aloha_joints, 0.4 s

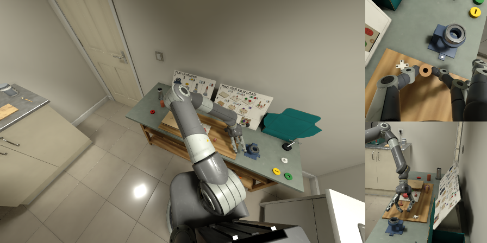R joints -21 71 -59 119 59 30 113, 407 -359 75, -16 -49 -86, -96 29 2, 25, tips 0 -27 176, 30 113 166, 0 21 178, -30 112 167. Torso joints 845. Base. Camera 14 144 907, 60 -10 -80, -17 -99 0
[-0.358, 1.236, -1.035, 2.071, 1.025, 0.526, 1.968, 0.16, 0.000, -0.027, 0.176, 0.030, 0.113, 0.166, 0.000, 0.021, 0.178, -0.030, 0.112, 0.167, 0.845, 0.000, 0.000, 0.000]

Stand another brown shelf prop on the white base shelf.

[-0.394, 1.195, -1.104, 2.093, 0.949, 0.583, 1.970, 0.07, 0.000, -0.023, 0.175, 0.030, 0.109, 0.169, 0.000, 0.015, 0.176, -0.030, 0.114, 0.166, 0.845, 0.000, 0.000, 0.000]
